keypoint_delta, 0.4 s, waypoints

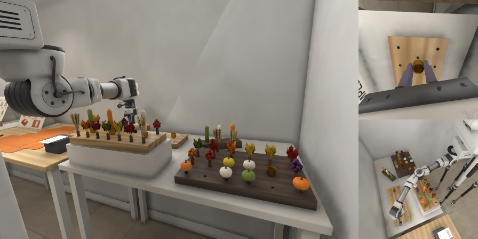R -321 297 1131, 0 100 -1, 14 1 99, 27. Base. Camera 382, -1 23 97, 100 5 0

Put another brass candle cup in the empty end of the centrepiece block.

R499503499501499506500499495 B500500500
